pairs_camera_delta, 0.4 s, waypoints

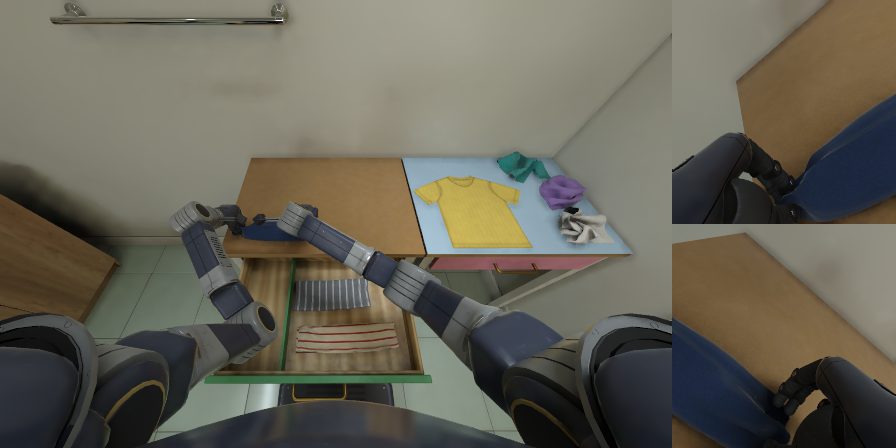R -113 16 770, 0 58 82, 0 -82 58, 32, tips 15 23 124, 24 70 125, 6 70 125, -10 41 66, -22 39 59. L -335 15 779, 1 58 81, 0 81 -58, 0, tips 16 -36 125, 24 -51 126, 6 -51 125, -10 -43 56, -22 -42 51. Base. Head 0 54. Camera 1447, 0 -58 -82

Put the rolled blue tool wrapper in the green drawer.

R: position x=+2 y=-13 z=-21 grip=+1 thumb thumb_x=+0 thumb_y=+0 thumb_z=+0 index index_x=+0 index_y=+0 index_z=+0 middle middle_x=+0 middle_y=+0 middle_z=+0 ring ring_x=+0 ring_y=+0 ring_z=-1 little little_x=+0 little_y=+0 little_z=+0 | L: position x=+0 y=+0 z=+0 grip=-1 thumb thumb_x=+1 thumb_y=-15 thumb_z=-5 index index_x=-2 index_y=+7 index_z=-3 middle middle_x=+0 middle_y=+5 middle_z=-2 ring ring_x=+0 ring_y=+0 ring_z=+0 little little_x=+0 little_y=+0 little_z=+0 | base forward=+0 left=+0 turn_left=+0.0 | head pan=-0.1 tilt=+0.0
